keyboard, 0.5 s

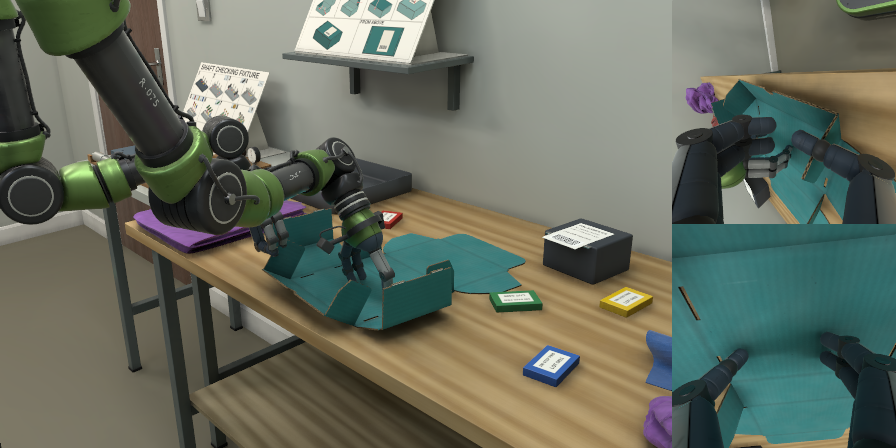R 43 555 1161, 14 98 12, -53 -3 85, 79, tips 0 -49 145, 12 47 146, -12 47 147. L -126 494 1182, 49 68 -54, -27 71 65, 15, tips 0 16 128, 12 -16 130, -12 -16 130. Base. Camera 575, -1 35 94, 100 4 0

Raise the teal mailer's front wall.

R> x1 L> d41 w22 i1 l1 z3 thumb 0 2 1
